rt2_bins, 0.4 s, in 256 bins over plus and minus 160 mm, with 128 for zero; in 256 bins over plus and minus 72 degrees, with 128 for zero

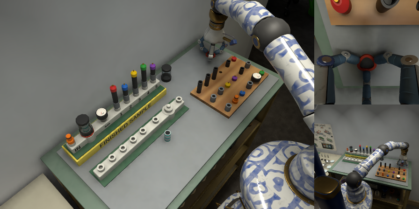R 649 -257 13, 1 0 -100, 41 91 0, 35, tips 0 -25 131, 22 13 131, -22 13 132. Base. Camera 123 523 770, 48 -42 -77, -66 -75 -1

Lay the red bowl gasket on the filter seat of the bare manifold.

0 117 161 157 128 128 128 198 128 128 128 127 127 128 129 127 128 128 128 128
